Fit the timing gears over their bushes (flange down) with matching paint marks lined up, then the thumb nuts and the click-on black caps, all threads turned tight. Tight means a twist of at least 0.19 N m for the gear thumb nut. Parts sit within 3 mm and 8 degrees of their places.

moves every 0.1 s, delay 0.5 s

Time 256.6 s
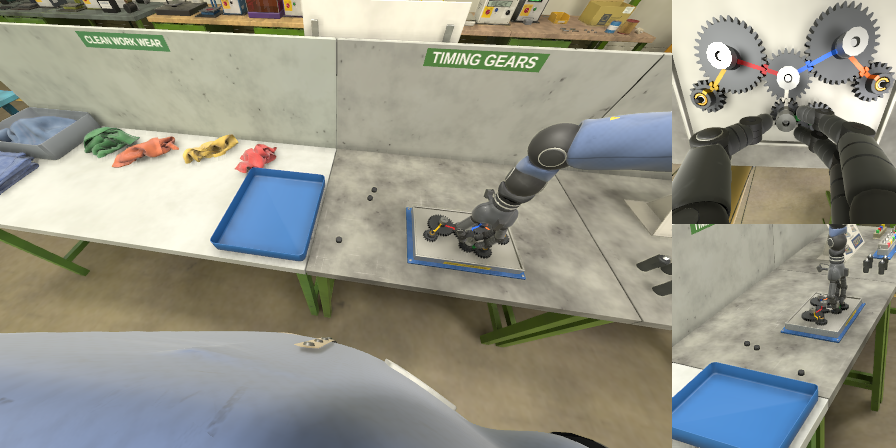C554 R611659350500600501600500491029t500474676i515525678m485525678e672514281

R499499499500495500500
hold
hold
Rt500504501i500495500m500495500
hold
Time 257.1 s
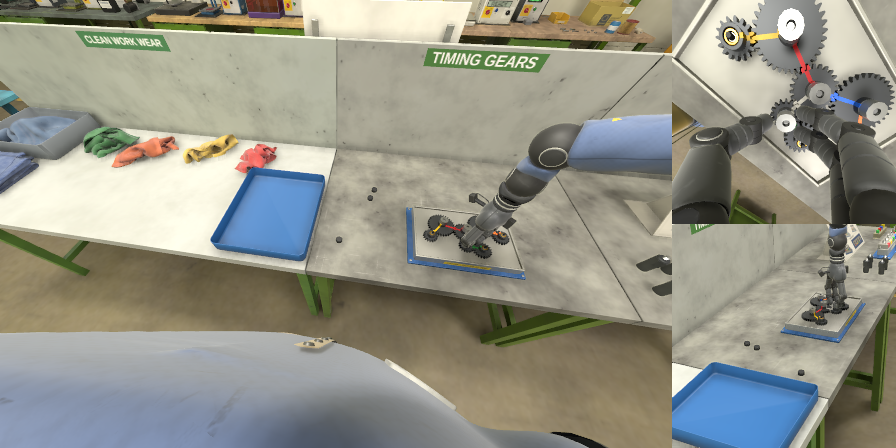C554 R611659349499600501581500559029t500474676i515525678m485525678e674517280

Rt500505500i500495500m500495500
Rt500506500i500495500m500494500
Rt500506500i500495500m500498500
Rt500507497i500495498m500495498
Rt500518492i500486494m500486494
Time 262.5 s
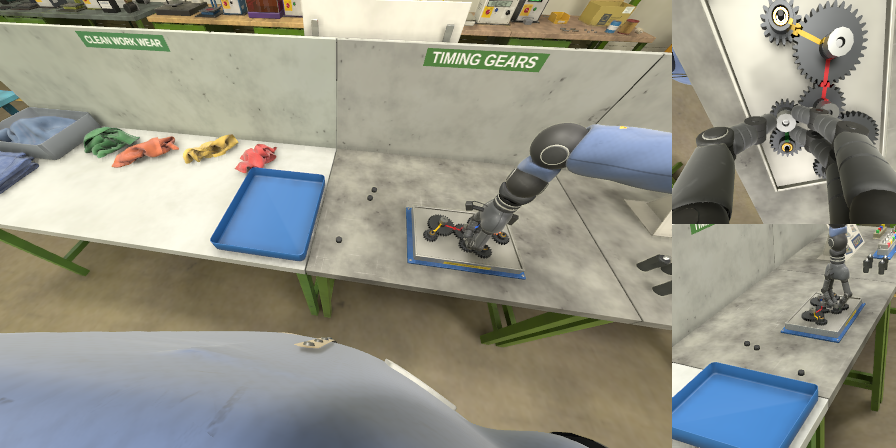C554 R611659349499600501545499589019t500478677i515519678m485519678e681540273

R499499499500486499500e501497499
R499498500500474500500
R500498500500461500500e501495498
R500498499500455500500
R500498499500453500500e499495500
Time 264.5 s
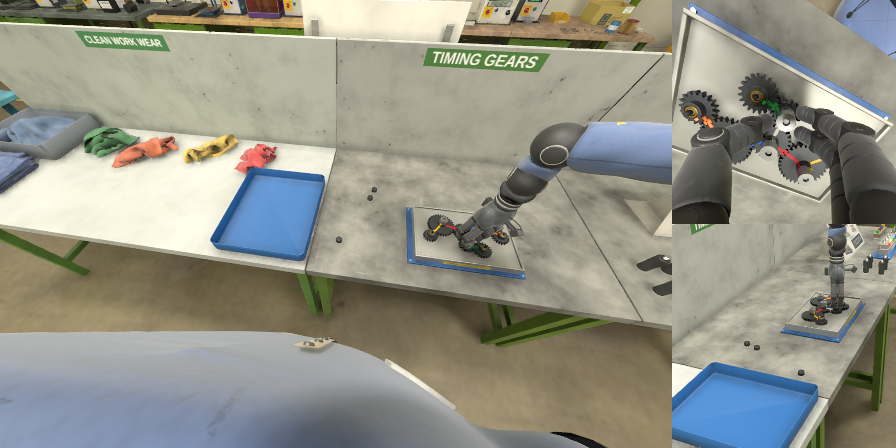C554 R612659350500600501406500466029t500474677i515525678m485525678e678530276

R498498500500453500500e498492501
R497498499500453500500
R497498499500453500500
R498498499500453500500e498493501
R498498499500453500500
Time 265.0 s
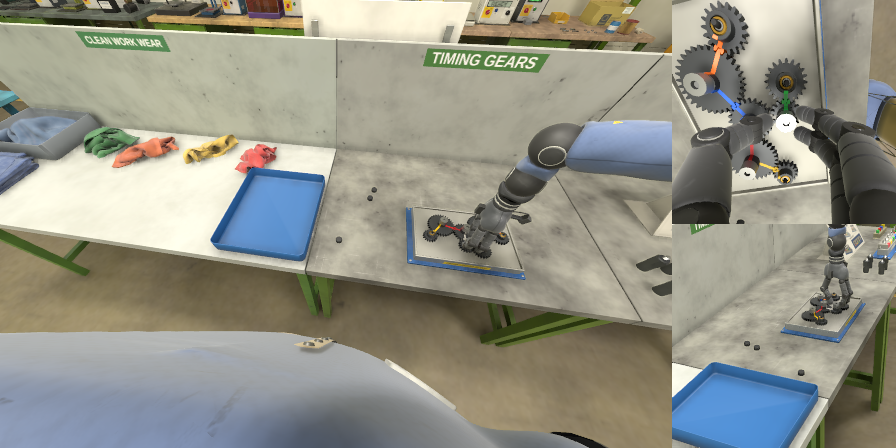C554 R612660351500600501469501405029t500474677i515525678m485525678e677526278

R498499498500453500500e497492502
R498498498500453500500
R499498498500453500500
R499499499500453500500e497492502
R499499499500453500500
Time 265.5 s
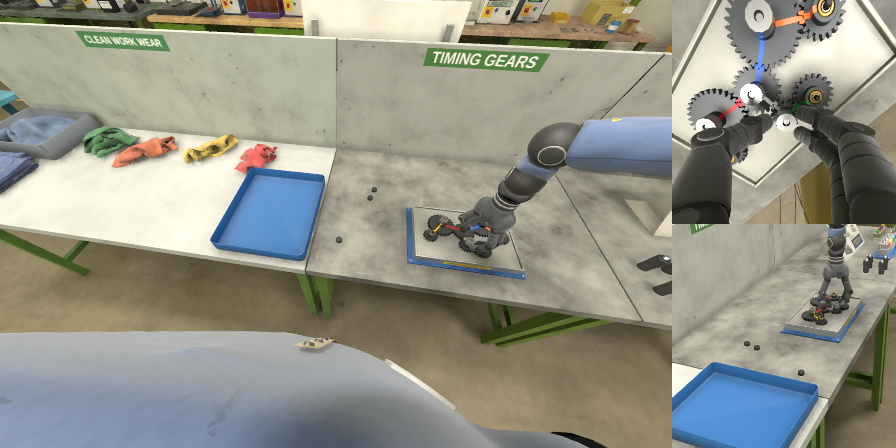C554 R611659350500600501555501417029t500474677i515525678m485525678e675521279

R499498499500453500500
R499499498500459500500e504506496
R499498498500466500500e506511495
R499499499500479500500
hold
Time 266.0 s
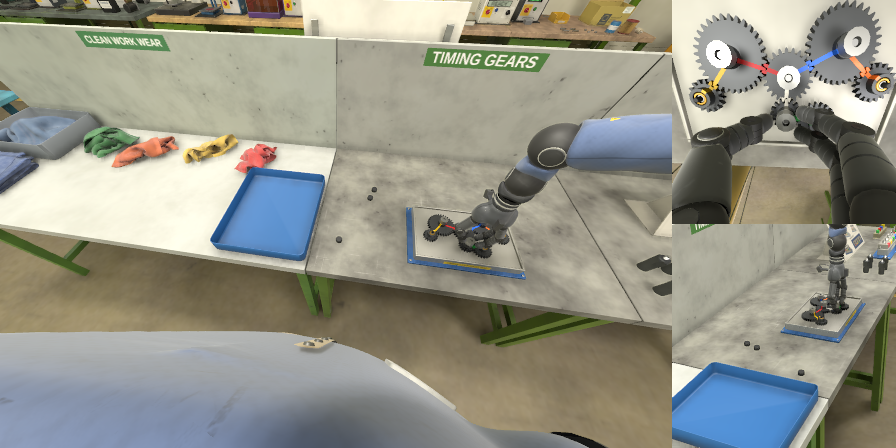C554 R611659350500600501600500492029t500474677i515525678m485525678e673516281

hold
R499498499
hold
hold
hold
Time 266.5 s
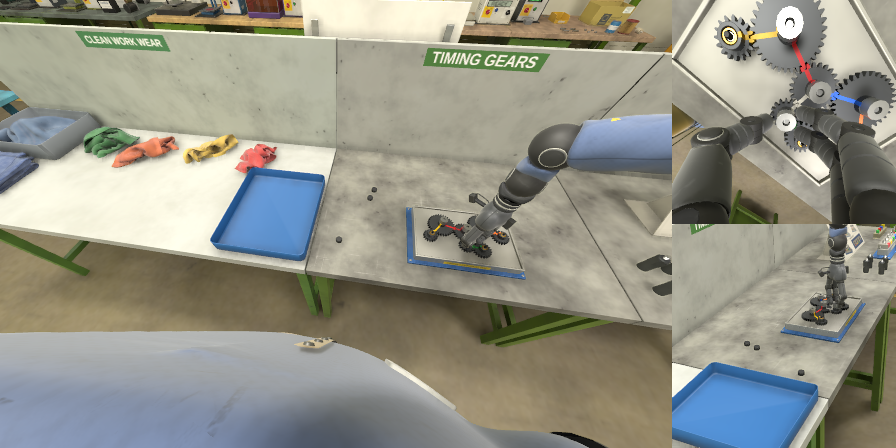C554 R611659349500600501582500557029t500474677i515525678m485525678e673516280

hold
hold
Rt500505500i500495500m500495500
R499499499
Rt500505500i500495500m500495500
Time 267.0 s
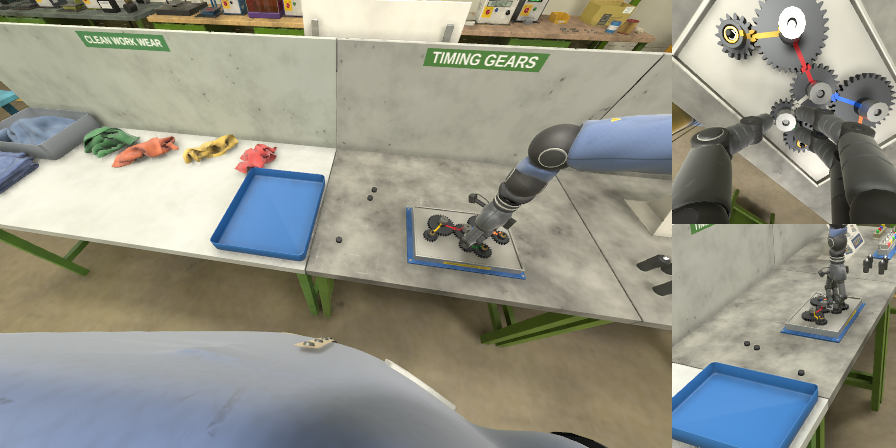C554 R611659349500600501582500557029t500474677i515525678m485525678e673516280

Rt500505500i500495500m500495500
Rt500500499i500501500m500495500
Rt500504499i500497499m500498499
Rt500516494i500488496m500490496
Rt500524490i500481493m500484493
R499498500500504500500m500484493
R499498500500516500500t500523489i500482493m500483493
R499498500500528500500t500524489i500481493m500482493e509521493
R499498501500537500500t500527487i500478491m500480492
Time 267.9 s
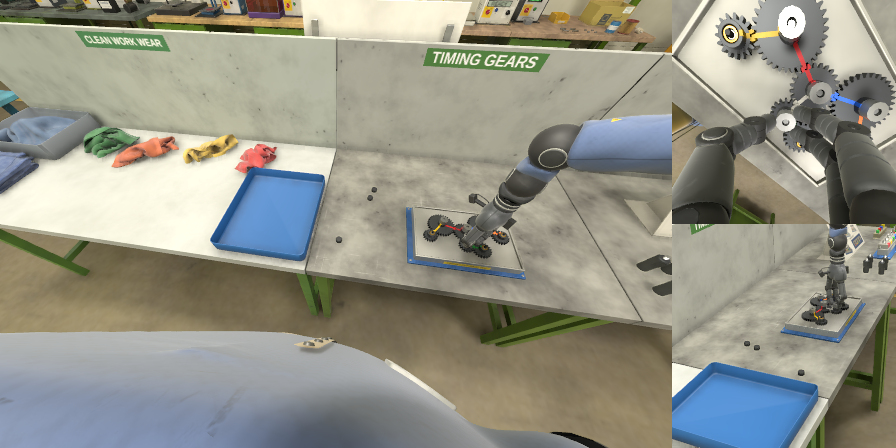C554 R611659349500600501582500557018t500479677i515520678m485519678e673516280

R499498501500543500500t500530485i500476490m500478491
R499498501500546499500t500531484m500478490
R499498501500547499500
R500498501501547499500
R500498501501548500500e504508495
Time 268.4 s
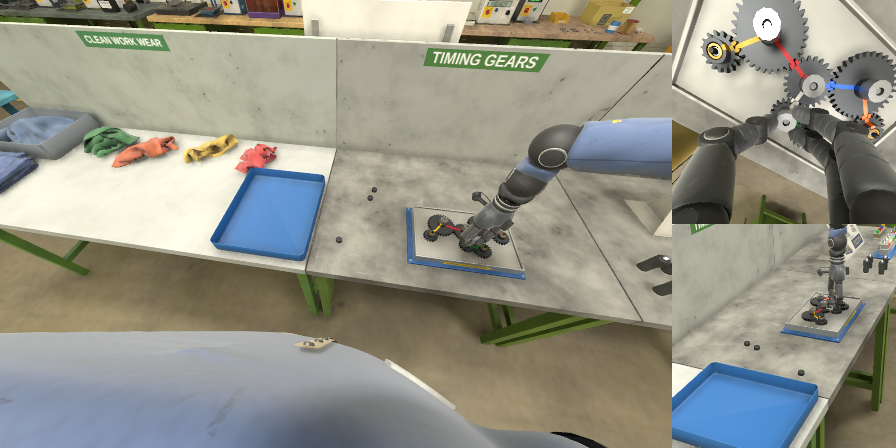C554 R611659349499600501595501530015t500481676i515519678m485517677e675520279

R501498501500549500500
R501498500500548500500
R501498500500547500500e503507496
R501498500500546500500
R501498500500545499500e502502498
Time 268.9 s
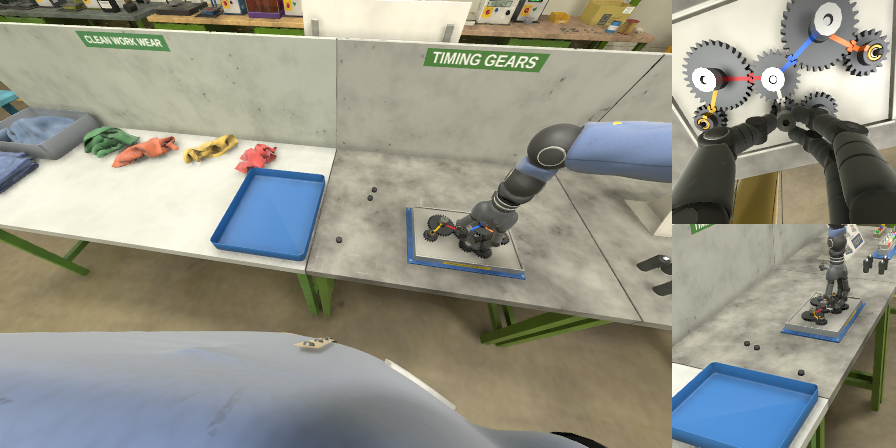C554 R611659350500600501584501445014t500481676i515518678m485517677e677527277

R501498499500546499500e501499499
R501498499500548500500
R501498499500548500500e503507496
R501498498500548499500
R501498498500548499500e502507498
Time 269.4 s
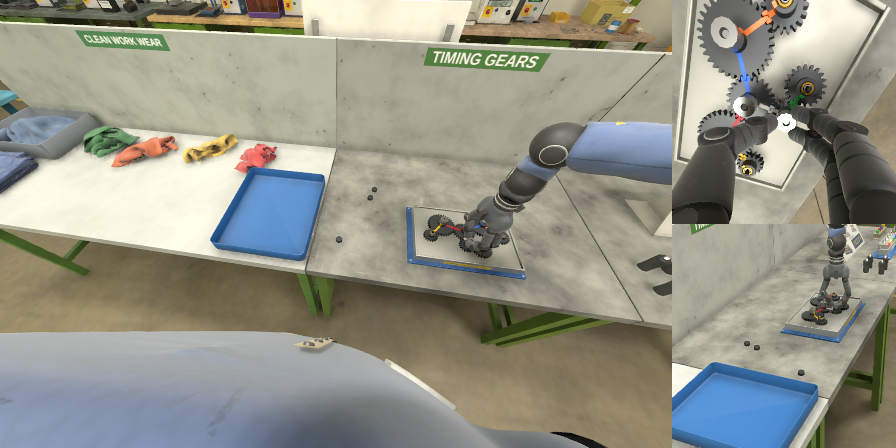C554 R611659350499600501509501400014t500481676i515518678m485517677e679531276

R501499498500548500500
R500499497500548500500
R500499497500548500500e501507498
R499499497500548499500
R499500497500547499500
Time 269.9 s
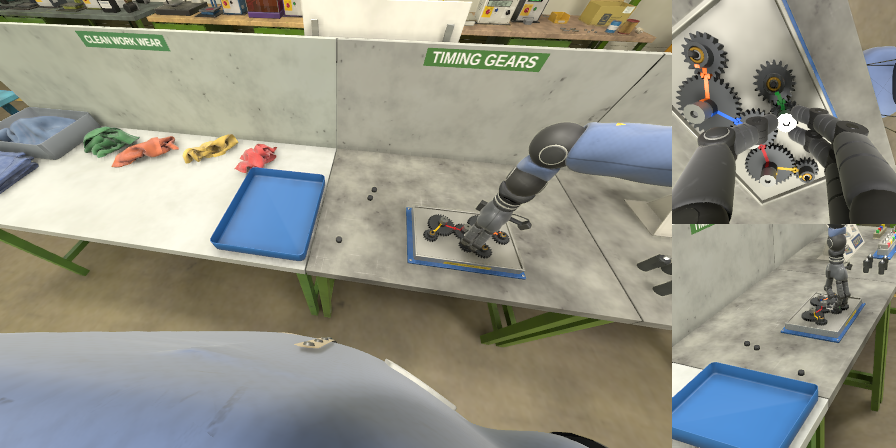C554 R612659350500600501427501432014t500481676i515518678m485517677e679533275

R499500498500546500500e501508498
R499500498500546500500
R498500498500546500500
R498500498500546500500e502507497
R498500498500546500500
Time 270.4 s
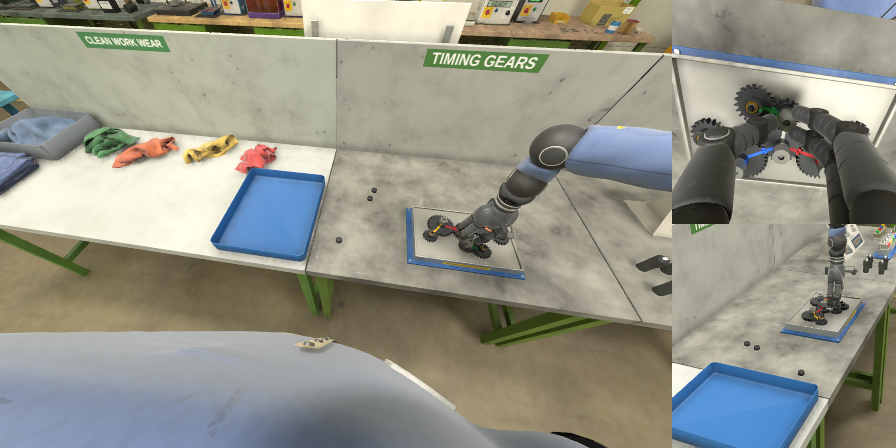C554 R612660350500600501402500518014t500481676i515519678m485517677e680537274

R498500499500543499500e500502501
R498499499500533499500e498494503
R500499500500521499500e498489502
R501499501500510500500t500529485i500481491m500473489
R502499500
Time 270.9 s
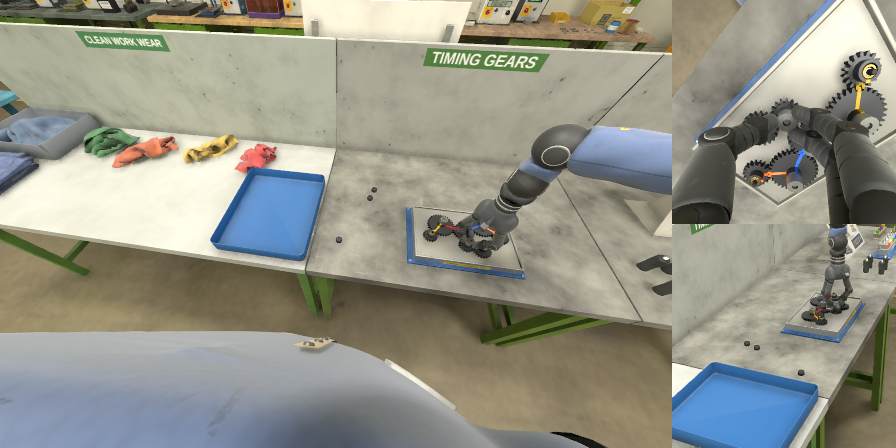C554 R612660349499600501450499587014t500482676i515519678m485517677e681540273

hold
hold
R502499500500510500500
R502499500500518500500
R502499500500519499500i500484492m500472488e501501499
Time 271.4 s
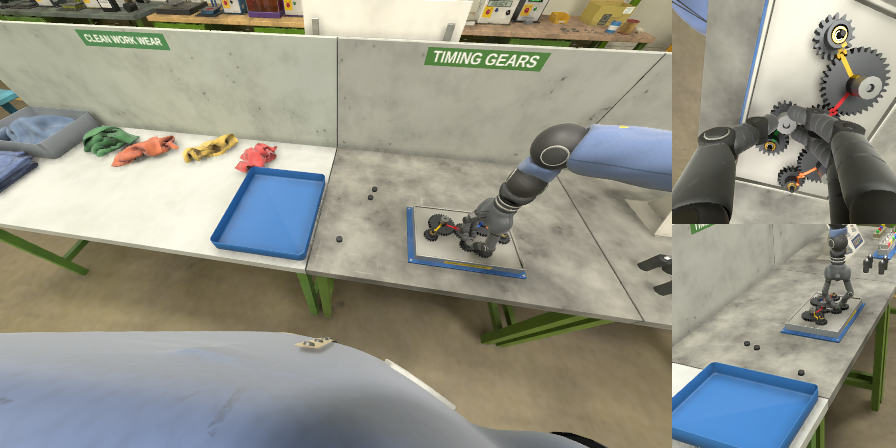C554 R612659349500600501490499600013t500482676i515514677m485520678e681537274

R502499500499518499500
R503499500499514500500
R504499499500510500500i500484492m500473489
R504498499
hold
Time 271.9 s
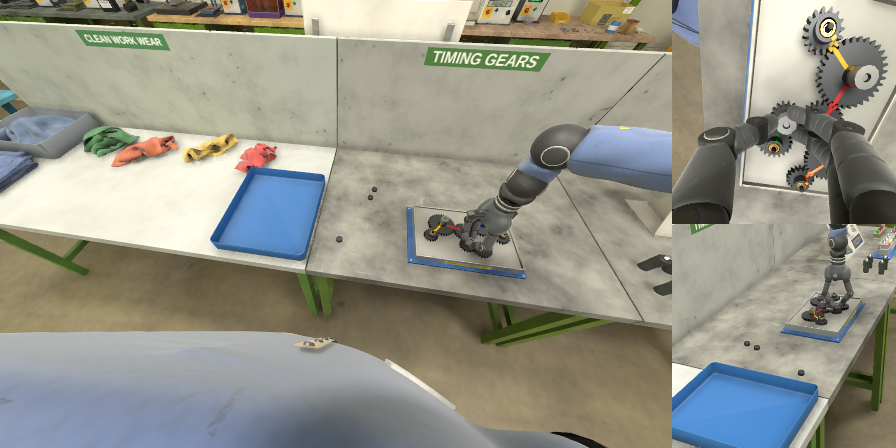C554 R611659349499600501506499600013t500482676i515513676m485521678e681538273

hold
Rt500515494i500493497m500486496
Rt500500501i500501500m500499500
Rt500499500i500501500m500501500
Rt500498500i500502500m500502500
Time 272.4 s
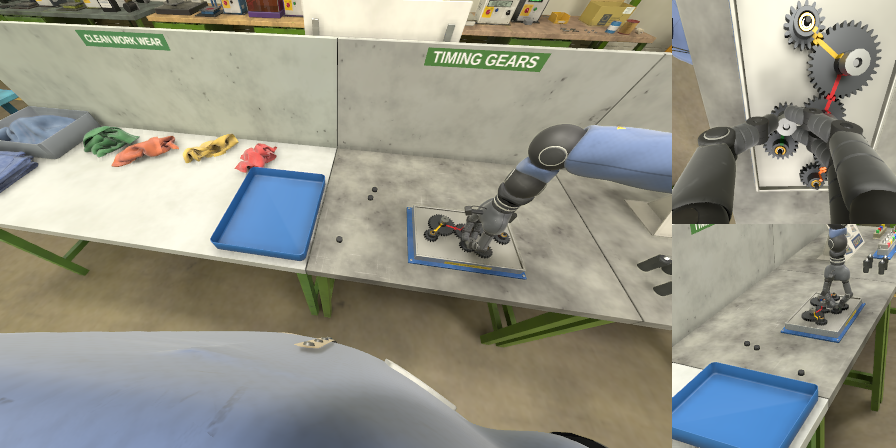C554 R611659349500600501523499597012t500481676i515510676m485522678e681539274

Rt500497499i500504499m500503499
Rt500494499i500511500m500506500
Rt500493500i500513501m500503500
Rt500495500i500513501
Ri500509501
Ri500502501
R497493500t500500501i500498501
R497485501e499487500
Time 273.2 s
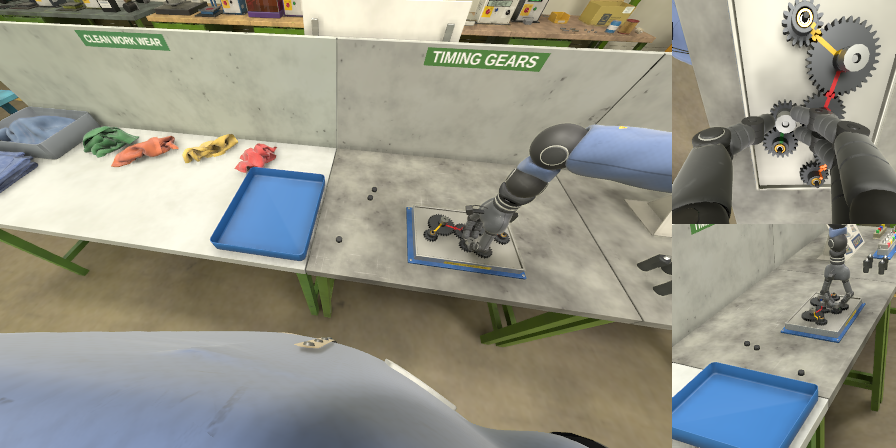C554 R612659349500600501524499597026t500475676i515520676m485527678e681539273

R489478508500499500500e491473512
R476476518500497500500e484473525
R465483528500493500500t500501500i500499500m500499500e477484537
R458495535500487500500
R454504538500483500500
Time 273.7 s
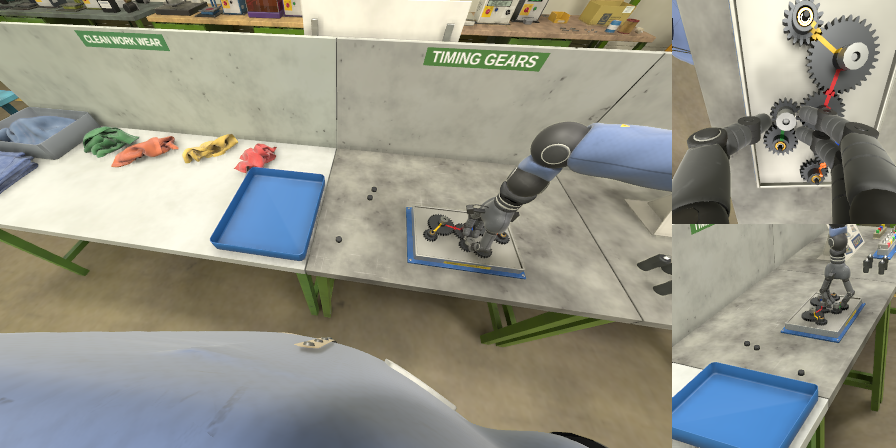C554 R611658349500600501524499597034t500471677i515528678m485527678e680538273

R454506538500482500500e466503549
R454506538500482500500e462502548
R453505538501481500500e462503544
R453506537501481500500e461505541
R454506538501481500500e458505540
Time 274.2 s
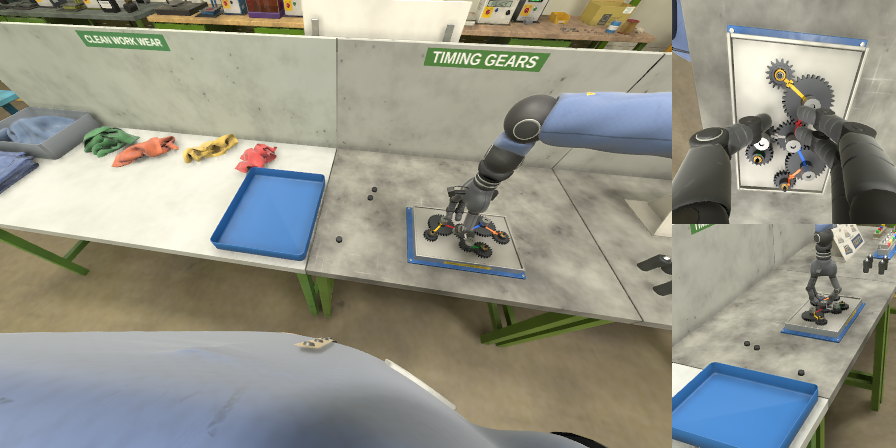C554 R595651363500600501509499600032t500472677i515526678m485526678e670528289

R454507538501481500500e456505538
R453506538501481500500e452505537
R454506538501482500500e453505533
R454506538501482500500e451506531
R457510535501484500500e452509528
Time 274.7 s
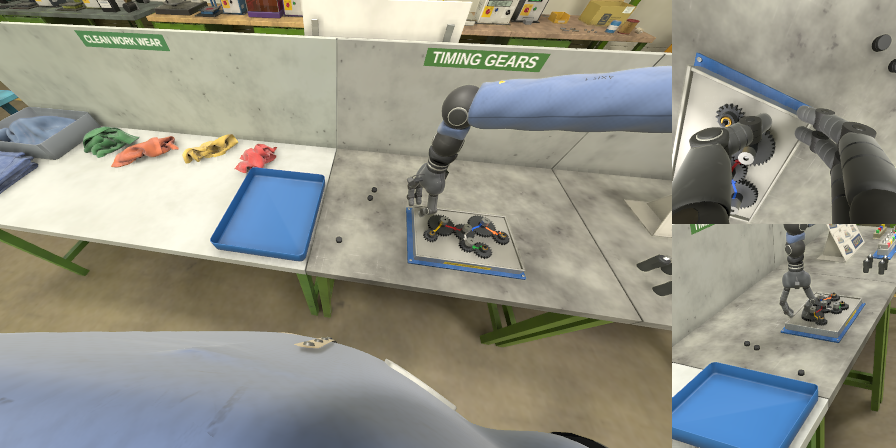C554 R570655384500600500474500597032t500472677i515526678m485526678e648529316

R462518530501488500500e456516524
R473523522501493500500e468520517
R486521511501497500500e484519509
R496515503e496513503
R499508499e499507501
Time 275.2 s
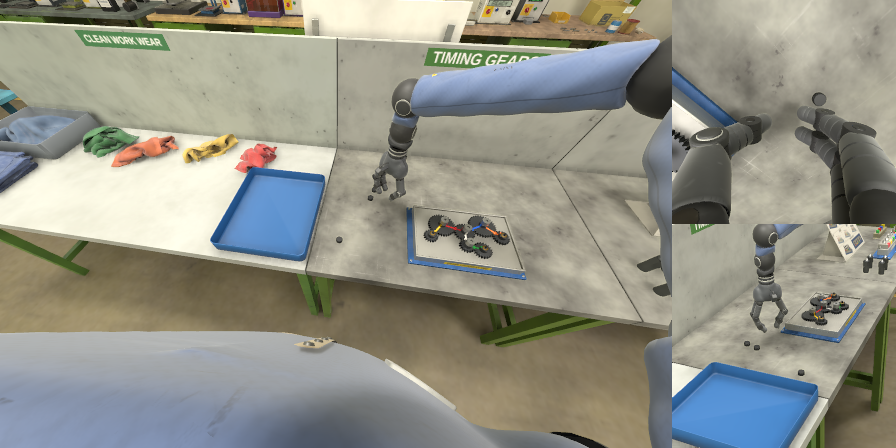C554 R545660405500600500442500581032t500472677i515526678m485526678e621531336

R499502499
R499500499
hold
hold
hold
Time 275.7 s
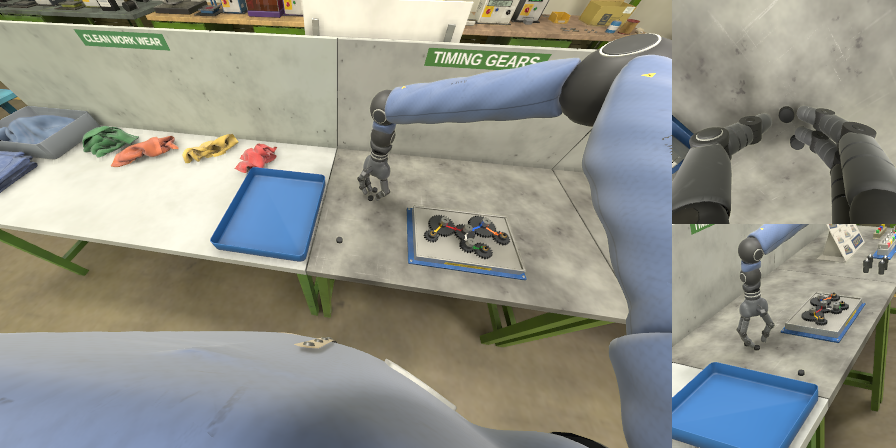C554 R535671413500600500434500575032t500472677i515526678m485526678e606538343

R498503500
R498506500
R498507499
R499506499t500505500i500495500m500496500
R499504499t500506500m500495500
R499502500t500506500i500495500m500495500
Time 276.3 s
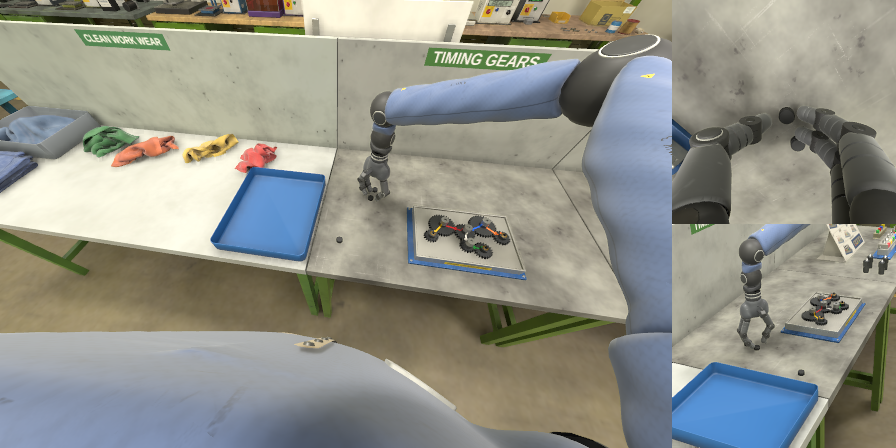C554 R535671413500600500434500575032t500472677i515526678m485526678e606539344

Rt500506500i500495500m500495500
R499500499t500506500i500495500m500495500
Rt500506500i500495500m500495500
Rt500500499i500499500m500495500
Rt500503498i500497499m500498499
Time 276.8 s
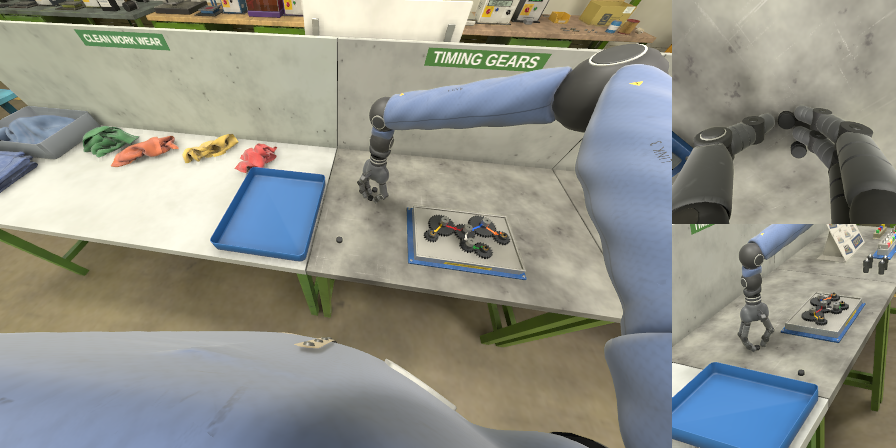C554 R535675413500600500434500575023t500477677i515522678m485523678e606541344

Rt500507497i500495498m500497498
Rt500510497i500494498m500496498
Rt500509497
hold
R499499499t500507498
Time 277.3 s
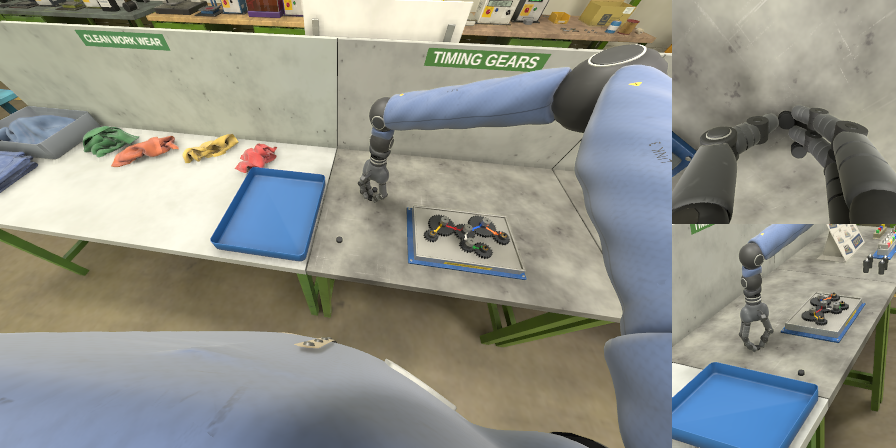C554 R535675413500600500434500575015t500481677i515519679m485517679e606542344

R500497498
R506494492
R514491483500501500500
R524486471500503500500e533488484
R532482462500505500500e544486477
R536480457500507500500e549488472
R539479455500507500500e548487469
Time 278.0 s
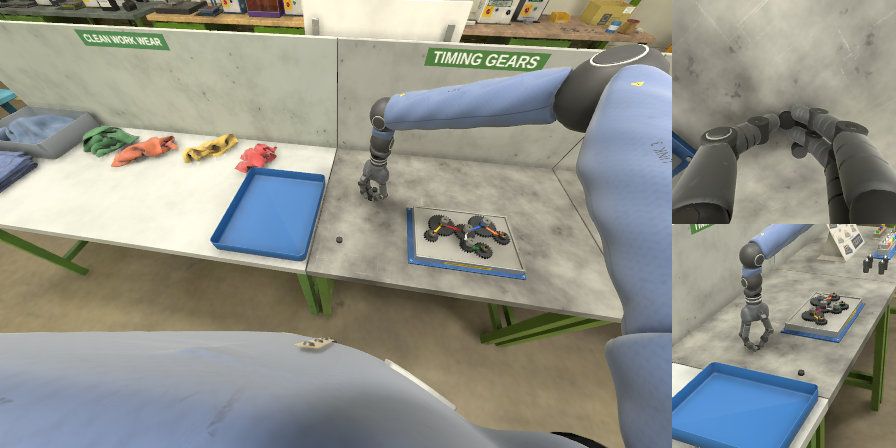C554 R536675412500600500434500575013t500483677i515519678m485517678e606541344

R539480454499507500500e547486466
R539479454499508500500e546487463
R539479454498508500500e544489461
R540479455498507500500e542489459
R538482456499506499500e540491458
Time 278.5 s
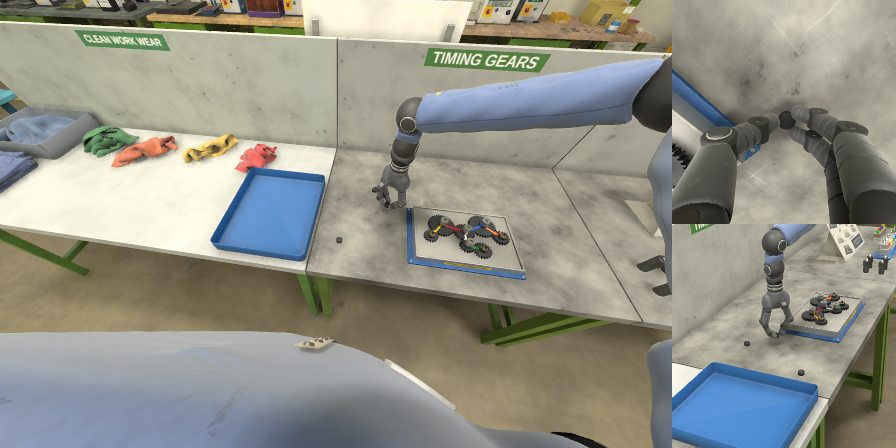C554 R552666394499600502441498581013t500483677i515519678m485517678e626535333

R534486460499505499500e534493461
R523497471e523499473
R513505484
R505506493
R500502498
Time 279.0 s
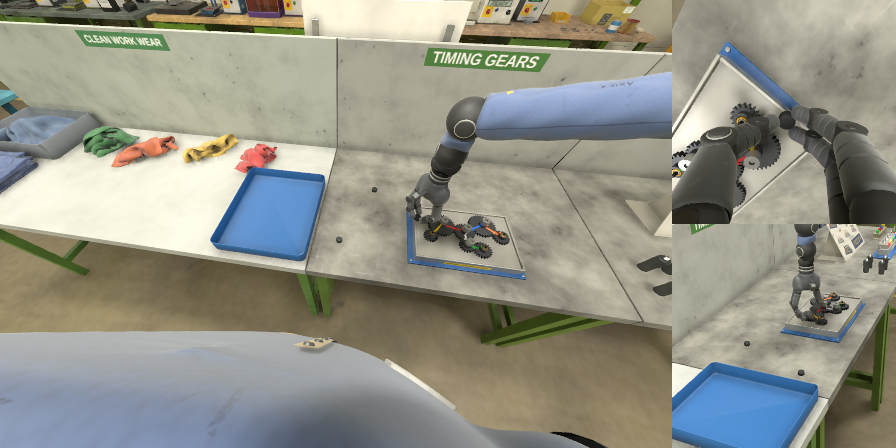C554 R574655370499600502453498588013t500483677i515519678m485517678e652527312

R499500499
hold
R499499499
hold
hold
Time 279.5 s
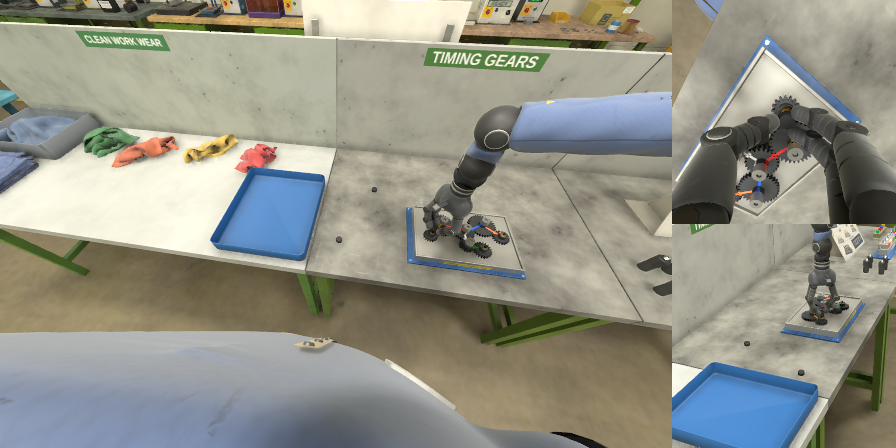C554 R583655359500600501456499590013t500483677i515519678m485517678e663526300

hold
hold
R498499500
hold
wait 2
R498501499499501500500
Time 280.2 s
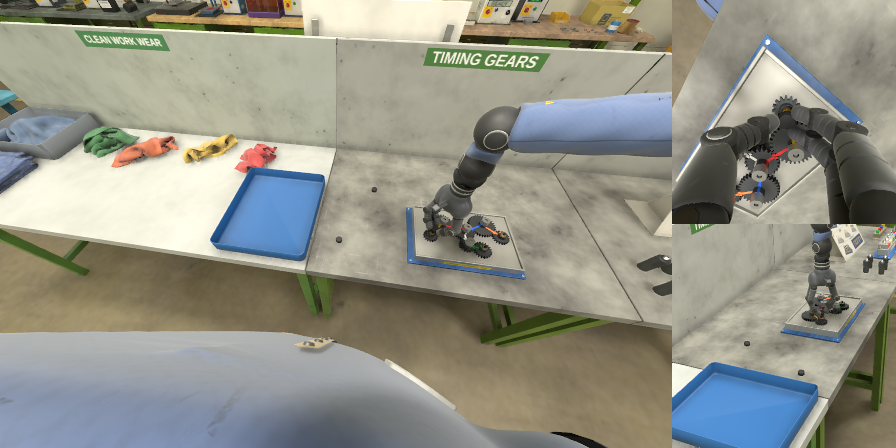C554 R584656359500600501456499590013t500483677i515519678m485517678e663526300

R499504499497501501500
R499505499
R499504500
R499502500
R499501499
hold
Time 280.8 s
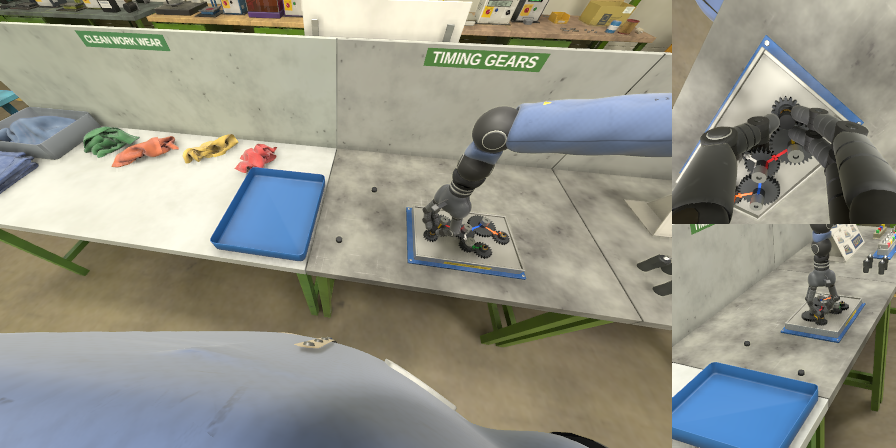C554 R583656359500600499456500590013t500483677i515519678m485517678e662526300

hold
hold
R498499500t500514494i500488495m500490496
Rt500524488i500480492m500482493
R499500499t500530484i500476489m500477490
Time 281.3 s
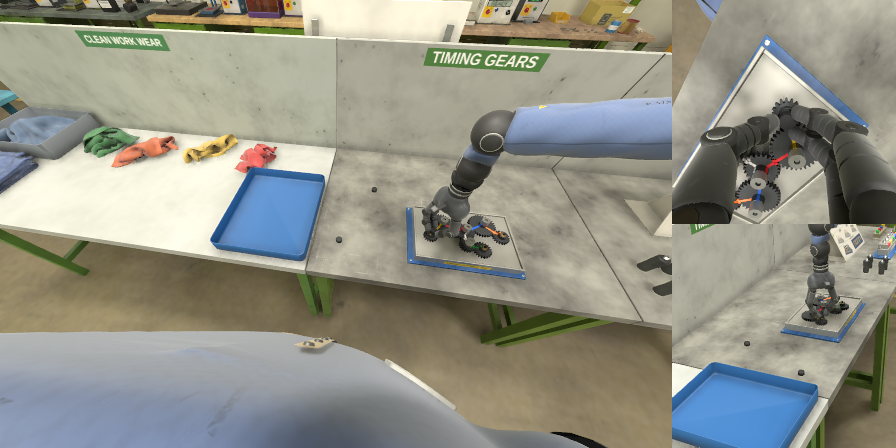C554 R583659359499600498456501590013t500483677i515519678m485517678e662528301

R499501499
R498505500t500524488i500479491
R498508500
R498512500t500522489i500482492m500482492
R498515500t500518492i500485494m500485494
R498517500t500515494i500488496m500488496
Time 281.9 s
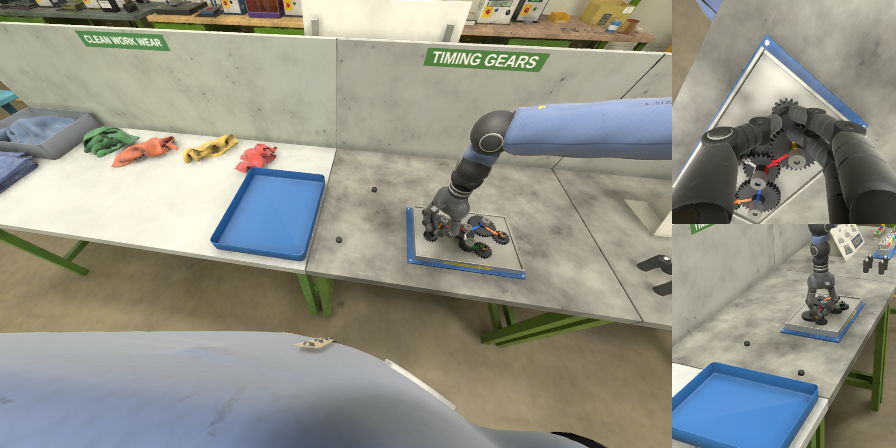C554 R583659359499600498456501590006t500487675i515515677m485515677e662528301

R499519499t500511496i500491497m500491497
Rt500508498i500494498m500494498
Rt500505500i500496499m500497499
R498518499t500502501i500498500m500499500
R498517499
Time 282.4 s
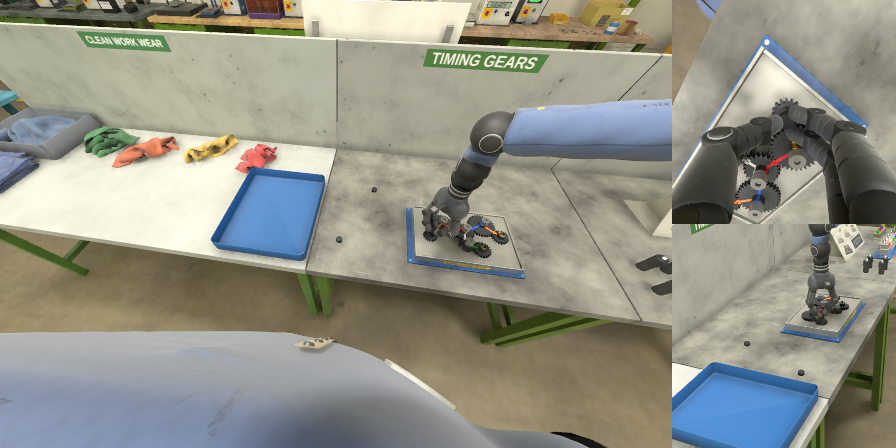C554 R584659360499600498456501590005t500487674i515515677m485515677e663529302

Rt500509497
Ri500499502m500500502
R500511496t500512497
R500507496t500513496i500498501m500499501e497501503
R499502497i500497501m500498501e498498502
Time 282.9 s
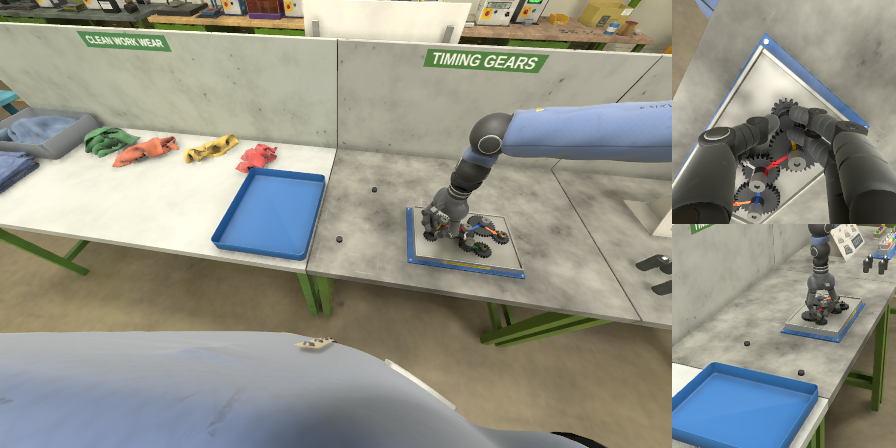C554 R584660361499600499456501590012t500480677i515515676m485514675e663530303

R499498497t500513495i500496500m500497500
R499496498t500514495i500495499m500495500
R499495498t500511496i500495499m500496499
Rt500509497i500496499m500496499
R498497499t500507497m500497499
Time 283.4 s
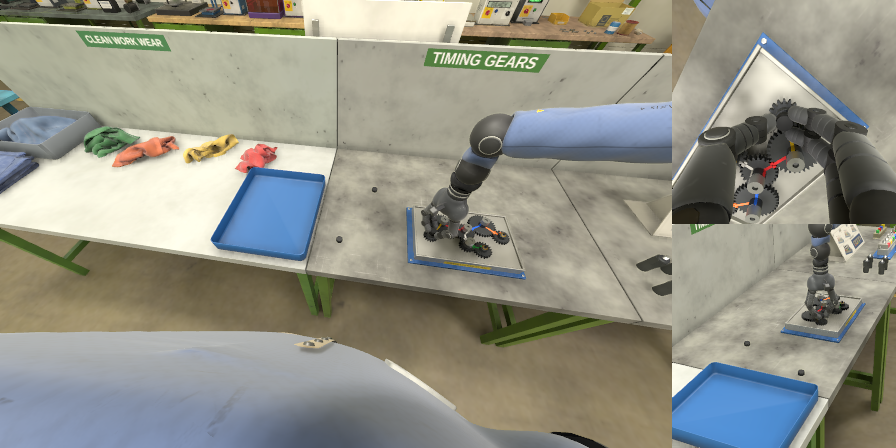C554 R584660360499600499456500590012t500480678i515515676m485514675e663529302

Rt500506498i500496499
Rt500505498
Rm500497499
Rt500503499i500497499m500498499
Rt500501500i500499500m500499500
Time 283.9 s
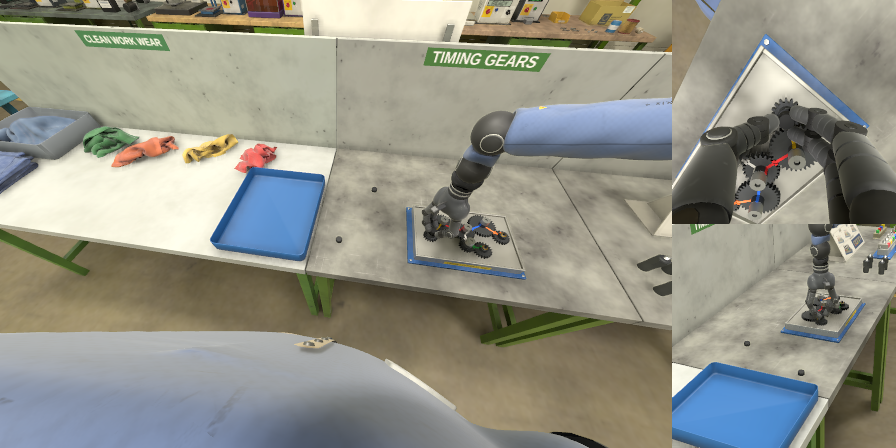C554 R583659359499600498456501590012t500482677i515517678m485516677e662528301

R499498499t500499500i500501500m500501500
R499498499t500498500i500502500m500502500
Rt500497500i500504500m500503500
Rt500496500i500505500m500504500
Rt500492500i500507500m500508500
Rm500506500
Rt500496499
hold
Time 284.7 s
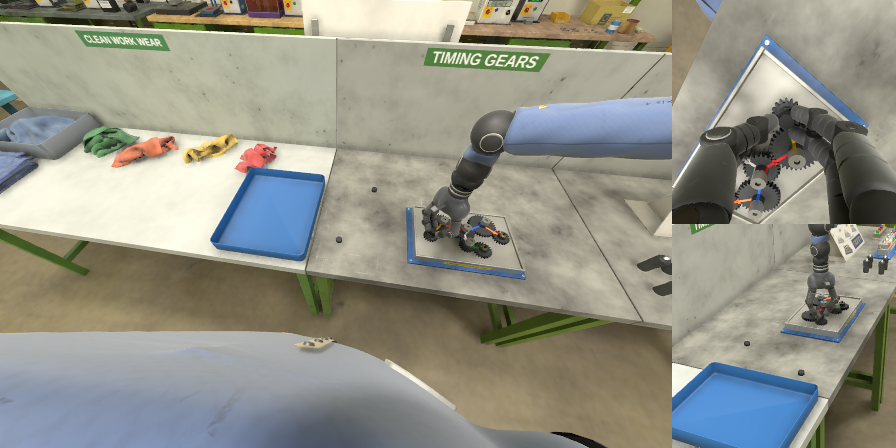C554 R583659359499600498456501590015t500481677i515518678m485518678e662528301

R498497500
R497489502
R494482507
R484483521
R474488537500502499500e473495530
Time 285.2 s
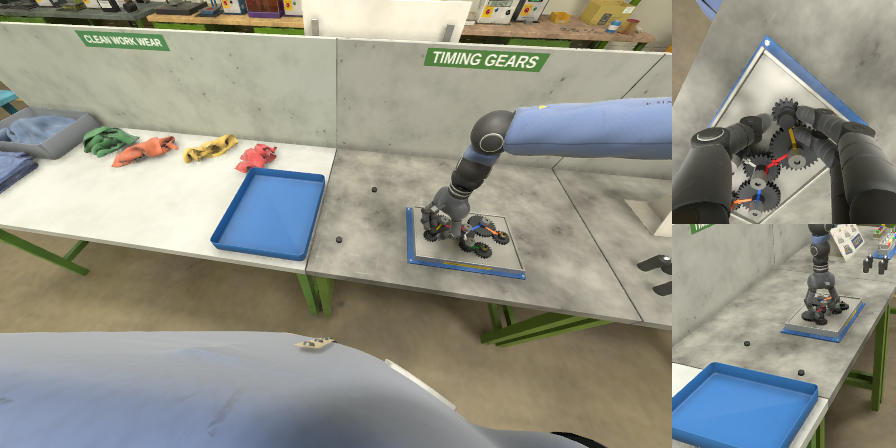C554 R583659359499600498456501590031t500473677i515526678m485525678e662528301

R468497547500504499500e465501538
R466504551501506499500e464508538
R466508551501507500500e461512538
R466508551502507500500e458513537
R465508551502507499500e457515535
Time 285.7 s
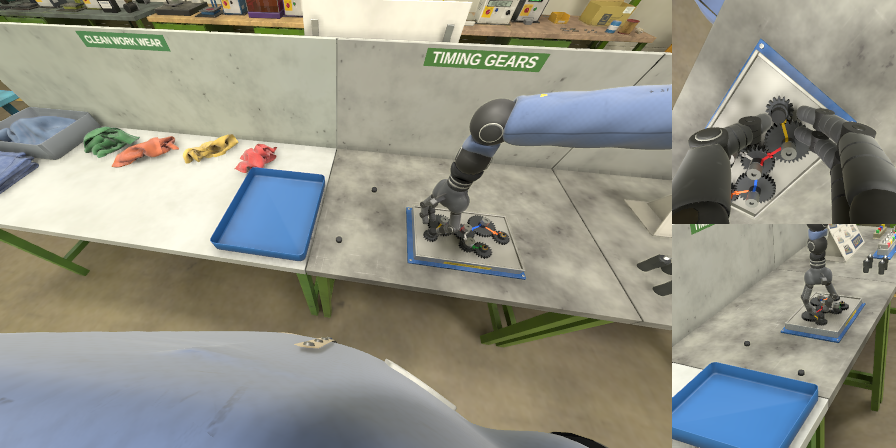C554 R580653364499600498456501590031t500472676i515526678m485526678e659525304

R465508551502507499500e455516533
R465508552502507500500e453515531
R466509551502506500500e451516529
R470516545502505500500e454520525
R475522537502504500500
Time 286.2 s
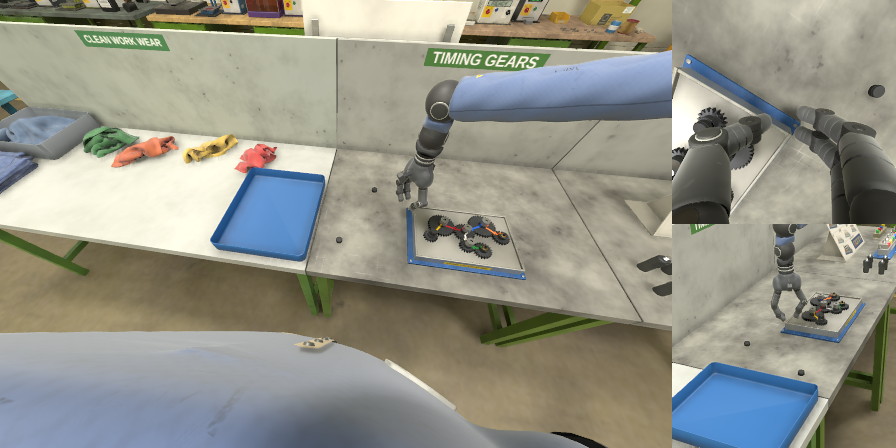C554 R562656391499600498467502594031t500473676i515526678m485526678e637528325

R484523523502503499500
R493520510
R499513502502500500500
R500505500
R499501499
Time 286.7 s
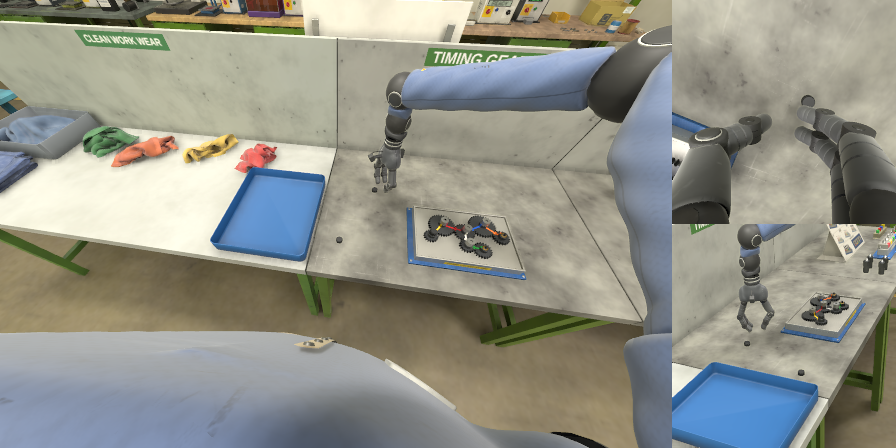C554 R545662418499600499478501598031t500473676i515526678m485526678e611536341

hold
hold
hold
hold
hold
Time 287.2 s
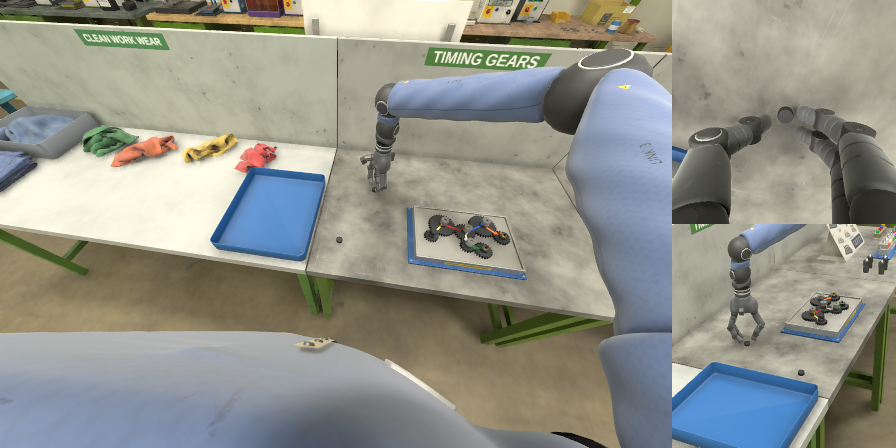C554 R541671425500600500481500598031t500473676i515526678m485526678e603543345

hold
R500499499
hold
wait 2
R499502499
R499506499
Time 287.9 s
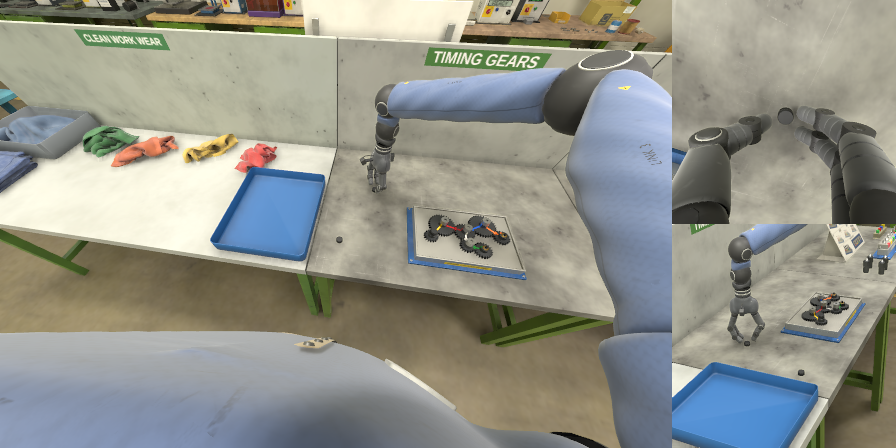C554 R540671425499600501481499598031t500473676i515526678m485526678e603543345

R499507499
R499506499t500504500i500496500m500496500
R499504500i500495500m500495500
R499502500t500504500i500495500
Rt500504500i500495500m500495500
Rt500504500i500495500m500495500
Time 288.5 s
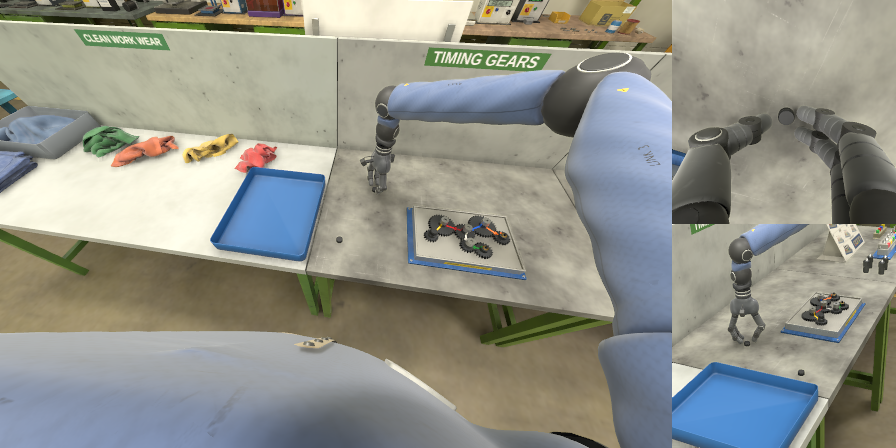C554 R541673425499600501481499598031t500473676i515526678m485526678e604545345

Rt500504500i500495500m500495500
Rt500504500i500495500m500495500
R499500499t500499500i500500499m500495500
Rt500501500i500498500m500499500
Rt500504499i500496499m500498499
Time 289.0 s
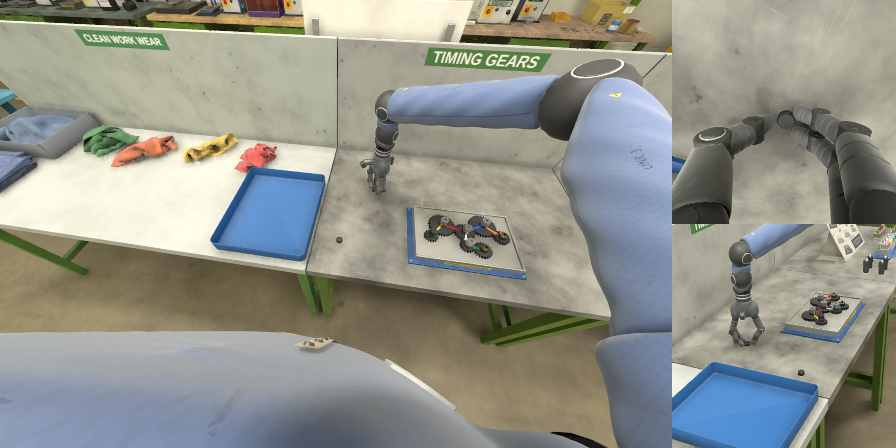C554 R541675425499600501481499598021t500477676i515521678m485521678e603546345

Rt500508497i500494498m500497498
Ri500494498m500496498
R499499499i500494498m500495498
R500496499i500494498
R502488497
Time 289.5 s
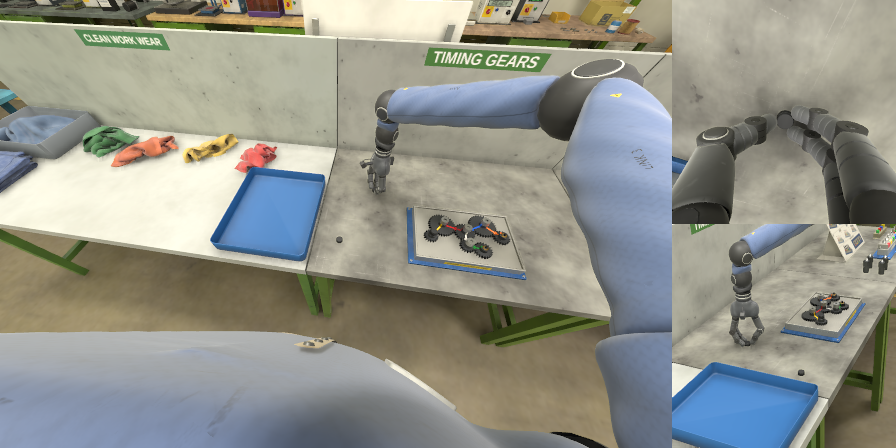C554 R541675425499600501481499598016t500479677i515519678m485515678e603546345

R506480492e509486496
R518476480
R531477468500501500500
R539480461499502500500e550486474
R542484457499502500500e548488472
